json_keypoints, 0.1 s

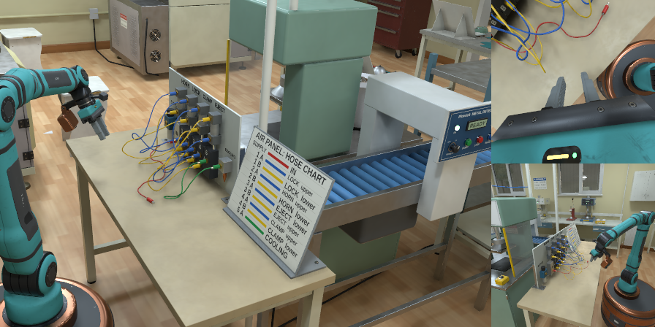R 483 186 178, 24 -37 -90, -81 -59 3, 31. Camera -536 -1412 984, 67 59 -44, 68 -73 5
{"arm": {"points": [454.2, 230.7, 285.7, 503.5, 200.8, 177.4, 462.5, 171.1, 178.8]}}

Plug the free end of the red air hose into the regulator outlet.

{"arm": {"points": [439.0, 160.7, 263.9, 485.0, 121.7, 157.1, 439.0, 100.4, 157.1]}}
